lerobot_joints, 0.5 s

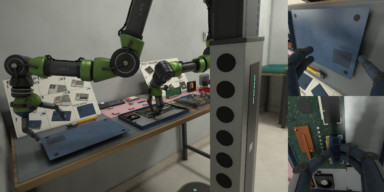R joints -72 -10 99 -46 -84 -95, 271 62 29, 10 -2 -99, -98 18 -10, 16, tips 0 -17 145, 12 16 146, -12 16 146. L joints 52 15 85 -6 -89 -153, 366 556 98, -9 -47 -88, 15 87 -48, 96, tips 0 57 145, 12 -56 146, -12 -55 146. Torso joints 725. Base. Camera -351 770 343, 68 -69 -24, -73 -68 -9
{"right_j1.pos": -71.9, "right_j2.pos": -10.0, "right_j3.pos": 99.3, "right_j4.pos": -45.8, "right_j5.pos": -83.8, "right_j6.pos": -94.8, "right_grip.pos": 13, "right_thumb_x.pos": 0.0, "right_thumb_y.pos": -16.7, "right_thumb_z.pos": 145.4, "right_index_x.pos": 11.5, "right_index_y.pos": 16.5, "right_index_z.pos": 146.4, "right_middle_x.pos": -11.5, "right_middle_y.pos": 16.2, "right_middle_z.pos": 146.3, "left_j1.pos": 52.0, "left_j2.pos": 15.1, "left_j3.pos": 84.5, "left_j4.pos": -5.7, "left_j5.pos": -89.4, "left_j6.pos": -152.5, "left_grip.pos": 76, "left_thumb_x.pos": 0.0, "left_thumb_y.pos": 57.3, "left_thumb_z.pos": 145.3, "left_index_x.pos": 11.5, "left_index_y.pos": -55.7, "left_index_z.pos": 146.4, "left_middle_x.pos": -11.5, "left_middle_y.pos": -55.5, "left_middle_z.pos": 146.4, "t1.pos": 724.7, "forward.pos": 0.0, "left.pos": 0.0, "turn_left.pos": 0.0}

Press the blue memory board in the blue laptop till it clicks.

{"right_j1.pos": -71.7, "right_j2.pos": -10.0, "right_j3.pos": 100.8, "right_j4.pos": -45.7, "right_j5.pos": -84.7, "right_j6.pos": -96.0, "right_grip.pos": 15, "right_thumb_x.pos": 0.0, "right_thumb_y.pos": -19.1, "right_thumb_z.pos": 145.4, "right_index_x.pos": 11.5, "right_index_y.pos": 17.3, "right_index_z.pos": 146.6, "right_middle_x.pos": -11.5, "right_middle_y.pos": 17.8, "right_middle_z.pos": 146.7, "left_j1.pos": 52.1, "left_j2.pos": 15.1, "left_j3.pos": 84.5, "left_j4.pos": -5.6, "left_j5.pos": -89.4, "left_j6.pos": -152.5, "left_grip.pos": 76, "left_thumb_x.pos": 0.0, "left_thumb_y.pos": 57.7, "left_thumb_z.pos": 145.3, "left_index_x.pos": 11.5, "left_index_y.pos": -56.0, "left_index_z.pos": 146.3, "left_middle_x.pos": -11.5, "left_middle_y.pos": -56.2, "left_middle_z.pos": 146.3, "t1.pos": 724.7, "forward.pos": 0.1, "left.pos": 0.0, "turn_left.pos": 0.0}
